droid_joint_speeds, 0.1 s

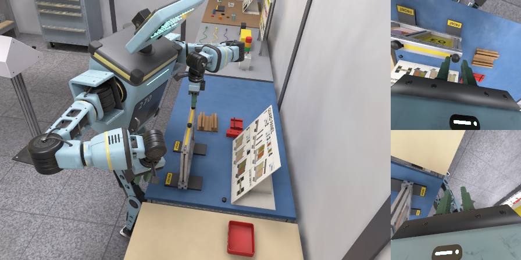R joints 119 79 -97 122 -75 104 74, 319 -384 229, -30 0 -95, -47 -87 14, 24. L joints 114 31 -77 138 104 -97 -51, 275 99 275, 1 -1 -100, -37 93 -1, 27. Torso joints 467. Base. Camera 775 -950 1043, -33 71 -63, 88 46 6

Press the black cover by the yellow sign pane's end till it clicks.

[0.00, 0.00, 0.00, 0.00, 0.00, 0.00, 0.00, 0.78, 0.00, 0.00, 0.00, 0.00, 0.00, 0.00, 0.00, 1.00, 0.000, 0.000, 0.000, 0.00]
